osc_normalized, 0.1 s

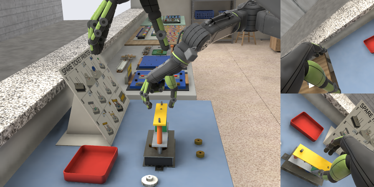R 501 -280 165, 0 -1 -100, 100 -5 0, 49, tips 15 15 124, 23 78 126, 6 79 126, -10 40 66, -22 39 60. L 550 66 410, 0 0 -100, -100 0 0, 96, tips 15 12 123, 21 -106 124, 4 -106 125, -13 -107 122, -28 -104 102. Base. Camera 503 619 513, 6 -94 -33, -100 -5 -3

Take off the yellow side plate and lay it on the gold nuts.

[-0.001, 0.002, -0.002, 0.000, 0.000, 0.000, -0.01, 0.000, 0.000, 0.000, 0.000, 0.000, 0.000, 0.000, 0.000, 0.000, 0.000, 0.000, 0.000, 0.000, 0.000, 0.000, 0.000, 0.000, 0.000, 0.000, 0.000, 0.000, -1.00, 0.000, 0.000, 0.000, 0.000, 0.000, 0.000, 0.000, 0.000, 0.000, 0.000, 0.000, 0.000, 0.000, 0.000, 0.000, 0.000, 0.000, 0.000]
